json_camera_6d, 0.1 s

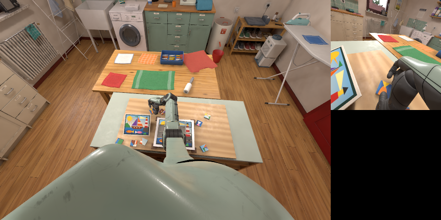R -109 0 1064, -29 68 67, -53 -70 48, 28, tips 22 24 129, 22 89 131, 8 53 89, -13 49 79. Base. Head 46 55. Camera 912, 0 -57 -82
{"arm": {"position": [-0.109, 0.000, 1.064], "rotation": [-0.798, 0.215, -0.564, -0.527, -0.702, 0.478], "gripper": 0.028, "thumb": [0.022, 0.024, 0.129], "index": [0.022, 0.089, 0.131], "middle": [0.008, 0.053, 0.089], "ring": [-0.013, 0.049, 0.079]}, "base": [0.000, 0.000, 0.000], "head": [0.804, 0.968]}

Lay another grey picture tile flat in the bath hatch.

{"arm": {"position": [-0.109, 0.002, 1.067], "rotation": [-0.798, 0.216, -0.563, -0.528, -0.702, 0.478], "gripper": 0.028, "thumb": [0.022, 0.023, 0.129], "index": [0.022, 0.089, 0.131], "middle": [0.008, 0.053, 0.089], "ring": [-0.013, 0.049, 0.079]}, "base": [0.000, 0.000, 0.000], "head": [0.802, 0.968]}
